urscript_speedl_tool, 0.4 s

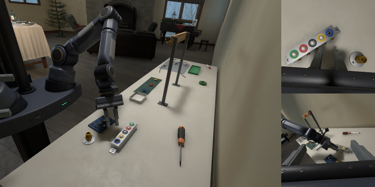R -326 214 325, 87 7 48, 43 36 -83, 110. L -81 428 482, 23 85 -47, -90 0 -44, 26. Camera 493, 5 49 87, 100 -9 0

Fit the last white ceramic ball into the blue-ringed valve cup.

speedl(in_tool([0.000, -0.001, -0.001, 0.00, 0.00, 0.00]), a=5) # right
rq_move(0) # right
speedl(in_tool([-0.151, 0.083, -0.062, -0.27, 0.07, 0.44]), a=5) # left
rq_move(194) # left
